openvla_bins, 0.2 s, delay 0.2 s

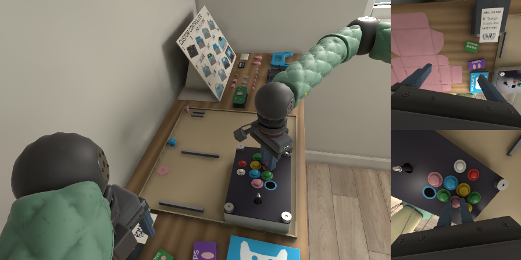R 204 91 745, 11 75 65, -47 -53 70, 19. L -111 203 407, 12 75 65, 52 -60 60, 110. Base. Camera 1447, -11 -75 -65

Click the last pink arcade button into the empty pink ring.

129 131 131 128 128 128 0 128 128 128 128 128 128 255 128 128 128
